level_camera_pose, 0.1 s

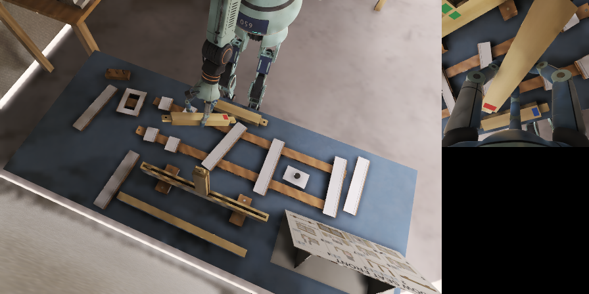R -50 891 494, -23 87 -43, -28 36 89, 51, tips 0 -36 154, 28 16 147, -28 16 147. Base. Camera 1026, 3 92 38, 100 -3 0
R488723373477587457472536589051t500500500i500500500m500500500 B500500500

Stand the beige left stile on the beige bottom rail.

R496718360475579444458543580036t500515497i499491498m502490498
